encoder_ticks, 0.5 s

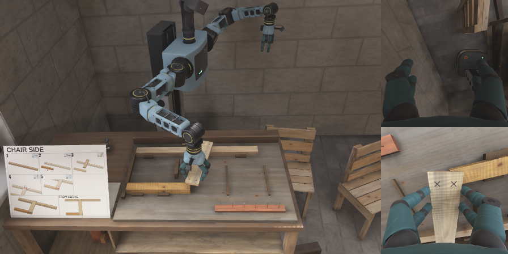R joints 78 105 -82 88 -87 88 -23, 306 -622 96, -2 1 -100, -99 -10 2, 51, tips 19 -32 130, 19 36 131, -19 35 131, -19 -32 131. L joints 156 86 -138 106 -81 106 -70, 389 434 215, 0 0 -100, 0 -100 0, 112, tips 19 66 131, 19 -66 131, -19 -66 131, -19 66 131. Torso joints 629. Base. Camera 688 -1494 1083, -32 72 -61, 93 36 -6
2938,3248,1119,3053,1061,3049,1790,51,19,-32,130,19,36,131,-19,35,131,-19,-32,131,3822,3021,483,3257,1130,3258,1253,112,19,66,131,19,-66,131,-19,-66,131,-19,66,131,629,0,0,2048

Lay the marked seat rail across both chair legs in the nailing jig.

2922,3334,1086,3090,1081,3010,1592,36,19,-4,121,19,-7,114,-19,-8,114,-19,9,113,3821,3020,482,3256,1131,3256,1252,112,19,66,131,19,-66,131,-19,-66,131,-19,66,131,630,0,0,2048
